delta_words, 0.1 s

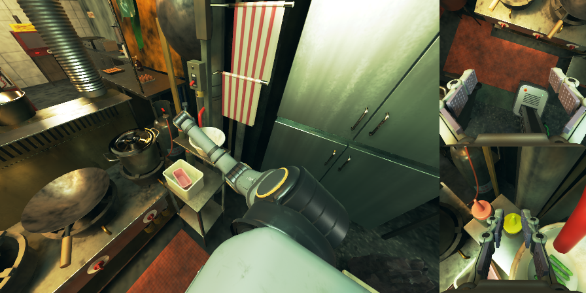R -166 479 687, -7 65 76, 100 0 9, 27. L -505 278 -134, -42 90 13, 32 2 95, 106. Camera 823, 0 68 73, 100 0 0

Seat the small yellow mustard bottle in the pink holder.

R down 5 away 3 tipaway 0 L near 1
